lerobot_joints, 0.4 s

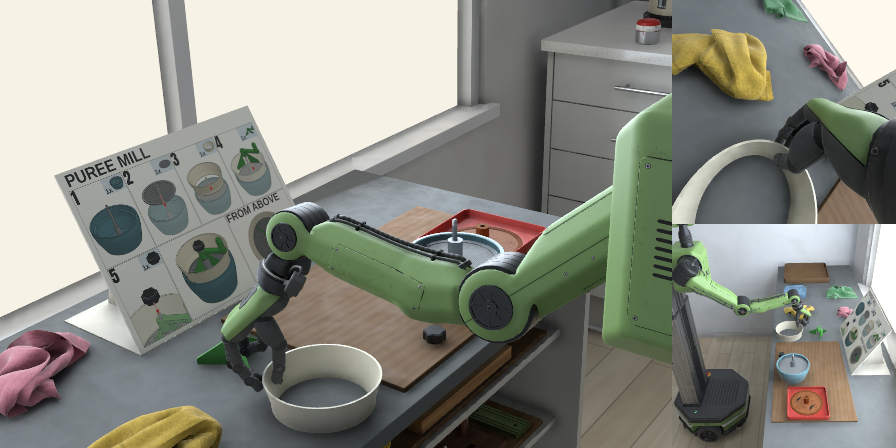R joints 41 -13 60 -80 -25, 633 -11 40, -19 -12 -97, 83 51 -23, 11, tips 15 32 124, 24 58 125, 6 59 125, -10 40 66. Torso joints 689. Base. Camera -189 808 764, 59 -70 -40, -78 -62 -5
{"j1.pos": 41.4, "j2.pos": -13.2, "j3.pos": 60.0, "j4.pos": -80.2, "j5.pos": -24.6, "grip.pos": 11, "thumb_x.pos": 15.5, "thumb_y.pos": 32.4, "thumb_z.pos": 123.9, "index_x.pos": 23.7, "index_y.pos": 57.6, "index_z.pos": 125.4, "middle_x.pos": 6.1, "middle_y.pos": 58.7, "middle_z.pos": 125.1, "ring_x.pos": -9.9, "ring_y.pos": 40.2, "ring_z.pos": 66.1, "t1.pos": 688.5, "forward.pos": 0.0, "left.pos": 0.0, "turn_left.pos": 0.0}

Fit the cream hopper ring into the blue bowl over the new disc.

{"j1.pos": 41.2, "j2.pos": -13.1, "j3.pos": 59.9, "j4.pos": -79.8, "j5.pos": -24.7, "grip.pos": 0, "thumb_x.pos": 14.6, "thumb_y.pos": 37.3, "thumb_z.pos": 124.4, "index_x.pos": 23.8, "index_y.pos": 51.2, "index_z.pos": 125.5, "middle_x.pos": 6.1, "middle_y.pos": 50.9, "middle_z.pos": 125.2, "ring_x.pos": -9.9, "ring_y.pos": 40.7, "ring_z.pos": 65.9, "t1.pos": 688.6, "forward.pos": 0.0, "left.pos": 0.0, "turn_left.pos": 0.0}
